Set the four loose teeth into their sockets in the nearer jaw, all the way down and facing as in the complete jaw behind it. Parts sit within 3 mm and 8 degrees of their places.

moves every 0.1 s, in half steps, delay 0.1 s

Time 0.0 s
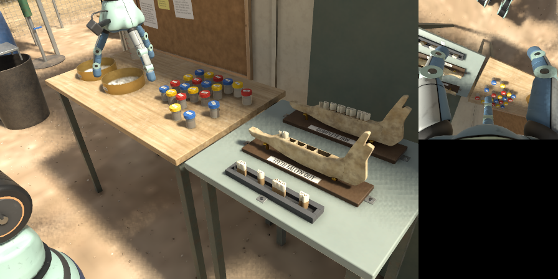C534 R448568433500600500437500578142t500418647i571541647m429541647e395506365

hold
B505500500
B518499500
B534498500
B546498500
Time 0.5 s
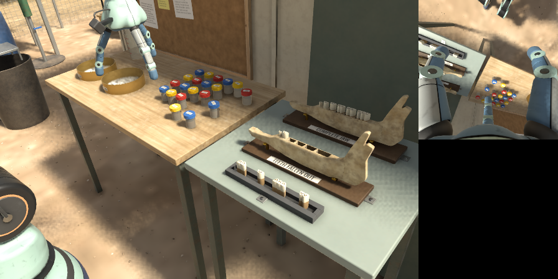C534 R453567437501600501437500578142t500418647i571541647m429541647e401506369

B549498500
B544498500
B532498500
B515499500
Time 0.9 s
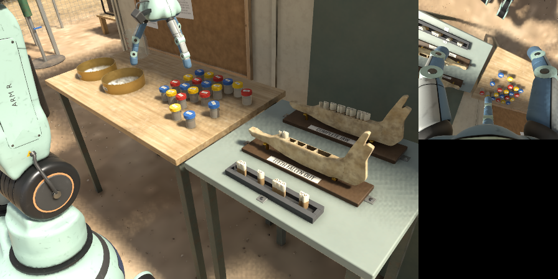C534 R469568448500600500437500578142t500418647i571541647m429541647e413506378

hold
hold
hold
hold
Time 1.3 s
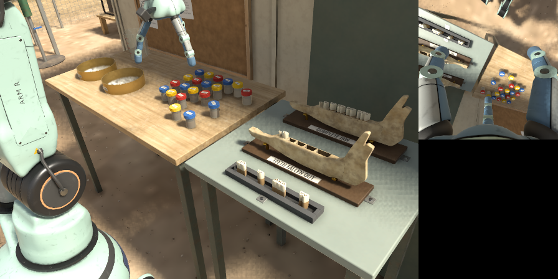C534 R469568449500600500437500578142t500418647i571541647m429541647e416506381

hold
hold
R509510495500502500500t500503500i497498500m503498500
R522524490500506500500t500512500i490494500m510494500
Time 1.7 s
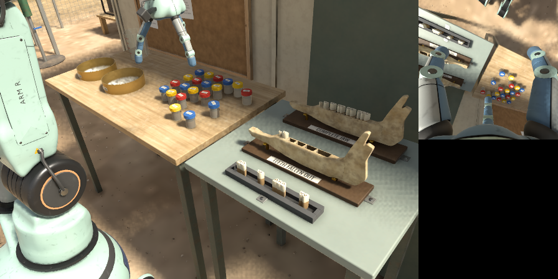C534 R470569449500600500438500578142t500419647i570540647m430540647e416506381

R541546483500518500500i490494500m510494500
R556562476500532500500t500510499i491495499m509495499
R565572472500546500500t500507499i491495499m509495499
R568576469499554498500t500506500i490495500m510495500
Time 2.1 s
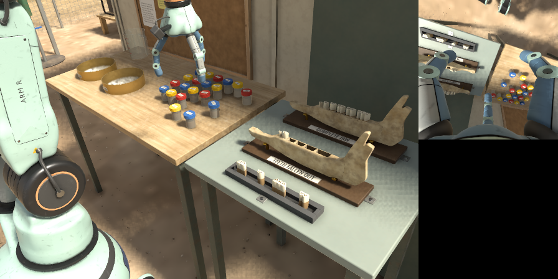C534 R481581444500600501457499590118t500432646i558533647m442533647e419507385

R570578468499556498500t500506500i489494500m511494500
R569576471499556498500t500506500i489494500m511494500
R569576471499556498500t500507500i490494500m510494500
R569576471499556498500t500508500i490494500m510494500
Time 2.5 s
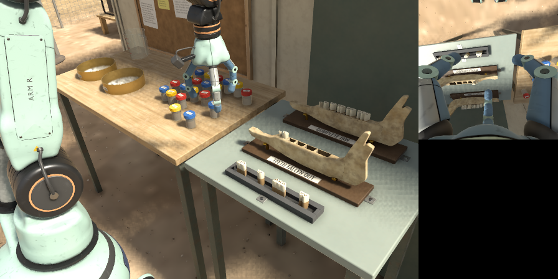C534 R495596438500600500492500600096t500439646i546527646m454527646e425508390

R567578471500556500500t500508500i490494500m510494500
R565578472500556500500t500509500i490494500m510494500
R563582472499556498500t500509500i490494500m510494500
R561584473499556498500t500511500i490494500m510494500
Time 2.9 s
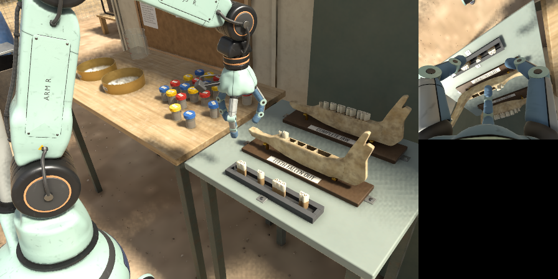C534 R509613432499600500535500594072t500449646i535520647m465520647e438513396

R554586477499554498500t500512500i490494500m510494500
R543590482499550498500t500512500i490494500m510494500
R524582489499536498500t500512500i490494500m510494500
R509570495499520498500t500512500i490494500m510494500
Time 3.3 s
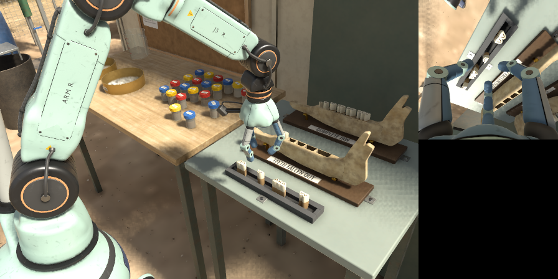C534 R520632427500600500567500574045t500463647i524514647m476514647e452520400

R502548499t500512500i495497500m505497500
R500530500500502500500t500512500i496498500m504498500
R500514500t500501500i497499499m503499499
Rt500503498i492496497m508496497
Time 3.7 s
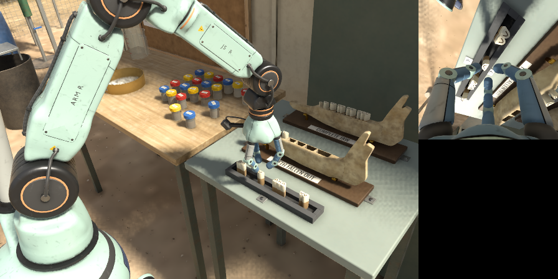C534 R521641427500600500572500570024t500478647i517510647m483510647e458524402

Rt500501499i499499499m501499499
Rt500506499i496497498m504497498
Ri497498500m503498500
Rt500493501i497498500m503499500
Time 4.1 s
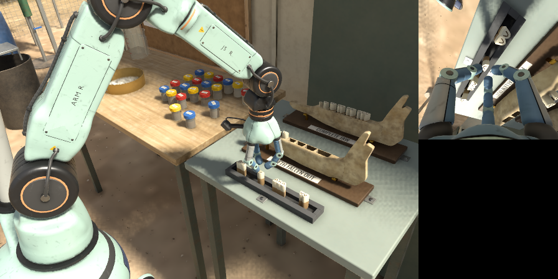C534 R521642427500600500572500570016t500480645i512507645m487507645e458524402

Rt500494501
Rt500494501i501500501m499500501
Rt500496500i501501501
Rm499500501
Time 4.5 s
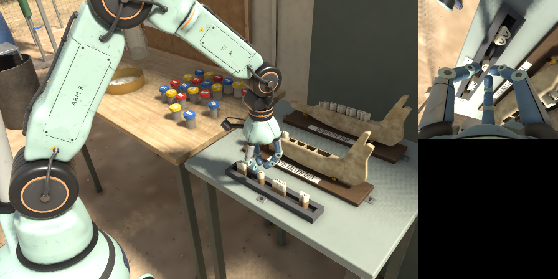C534 R521641427500600500572500570017t500475646i511506645m489506646e458524402

Ri501501501
hold
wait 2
R500508500
R502516499
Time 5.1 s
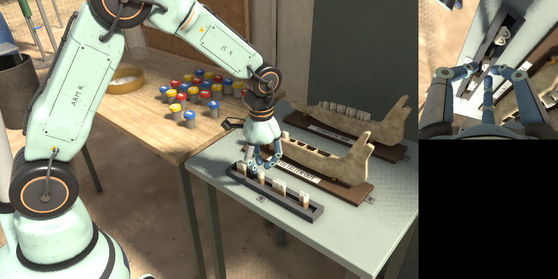C534 R521642427500600500572500570021t500472646i512507647m488506646e458525402

R502524499
R500524500
R498520499
R498512499
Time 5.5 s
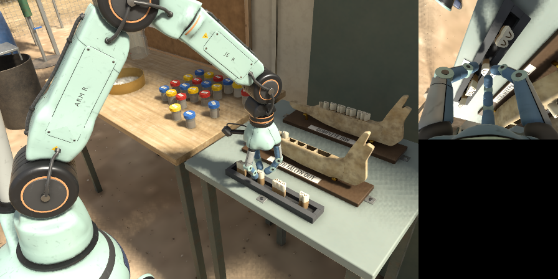C534 R521646427500600500572500570021t500472646i512507647m488506646e460526403

R500506500
hold
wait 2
Rt500503501i497498500m503499500
hold
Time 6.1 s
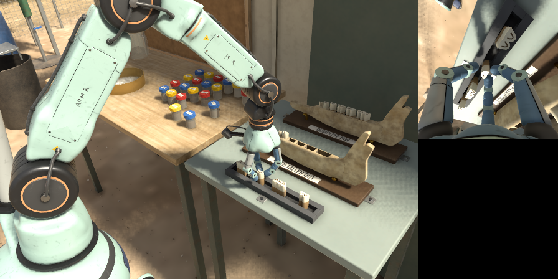C534 R521648427500600500572500570020t500472646i512507647m488506646e461527403

Rt500503501
Rt500503501
Rt500503501m501499500
Rt500504500
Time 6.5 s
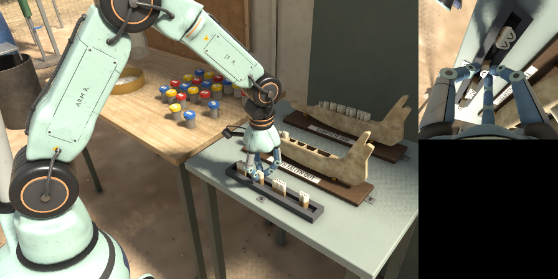C534 R521648427500600500572500570014t500476648i509505647m491505646e461527403

Rt500505499
Rt500506499
Rt500506499
hold
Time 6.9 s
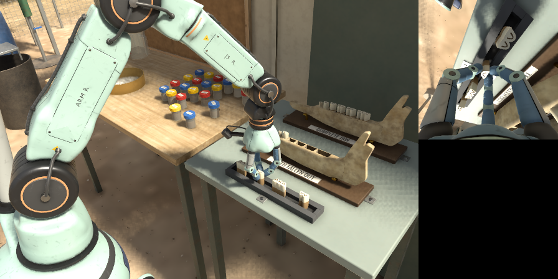C534 R521648427500600500572500570011t500480648i509506647m492505646e461527403

Rt500506499i499498500
Rt500507498i499497500m499498501
R500498500t500508497i499496499m499497500
R500484500t500510496i499495499m499495500
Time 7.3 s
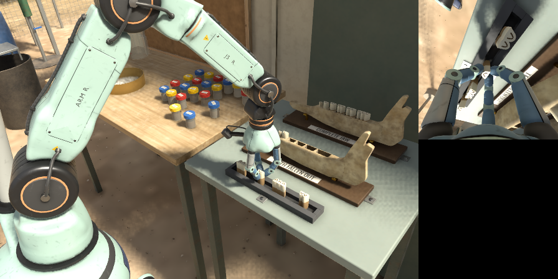C534 R520648427500600500572500570010t500482648i509506647m491506647e461527403

R502466499i499494498m500494499
R507444504
R514428513500502500500
R533422530t500503498i500498499m501499499
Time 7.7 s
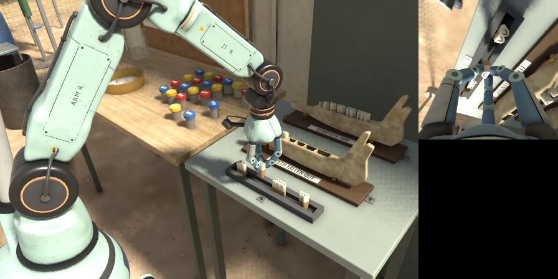C534 R522638427500600500572500570010t500482648i508506647m491506648e458524402

R554426545t500505497i501498499m500499499
R567430556t500506497i501497499m499498499
R570438560t500509496i501496499m498497499
R571456561t500510496i500495499m499495499
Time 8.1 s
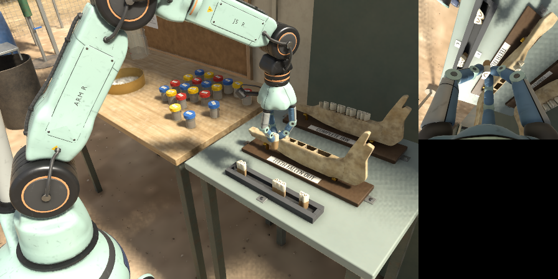C534 R535621439500600500572500569010t500482647i509506647m491507647e462528405

R567478556i499494499
R551508542
R530530525
R513534511
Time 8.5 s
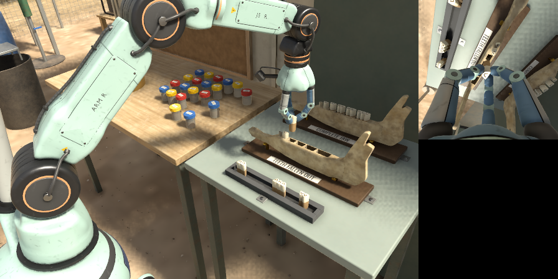C534 R545620448499600500572501569010t500483647i509506647m491507647e469537410

R505526503
R500514500
hold
hold
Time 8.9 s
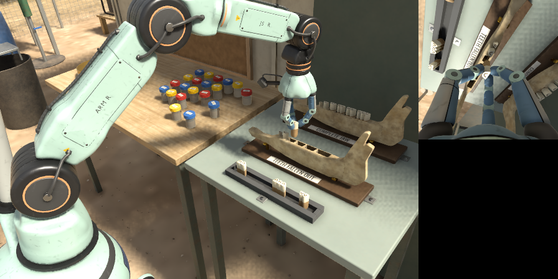C534 R546624449500600500572500569010t500483647i509506647m491507647e472540411

R500500500499500498500
hold
hold
hold
